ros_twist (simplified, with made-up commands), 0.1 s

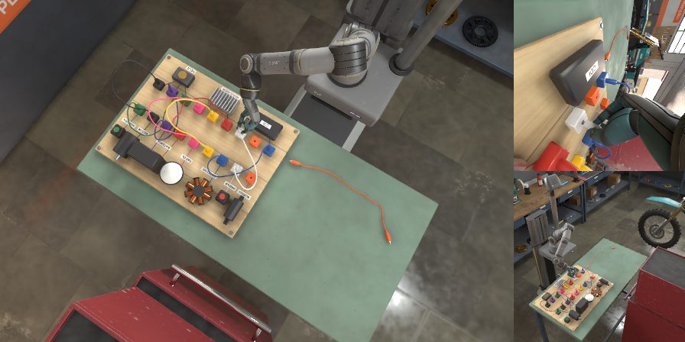R 459 -191 49, 69 -28 -67, 32 95 -7, 0, tips 13 32 104, 13 51 105, 5 38 53. Base. Camera 787 74 1159, -20 -12 -97, -53 85 0

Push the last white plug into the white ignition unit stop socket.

twist: {linear: {x: 0.004, y: 0.002, z: 0.000}, angular: {x: 0.04, y: -0.05, z: -0.64}}
gripper: {position: 0.000}
thumb: {thumb_x: 0.000, thumb_y: 0.000, thumb_z: 0.000}
index: {index_x: 0.000, index_y: 0.000, index_z: 0.000}
middle: {middle_x: 0.000, middle_y: 0.000, middle_z: 0.000}
cmd_vel: {linear: {x: 0.000, y: 0.000}, angular: {z: 0.00}}
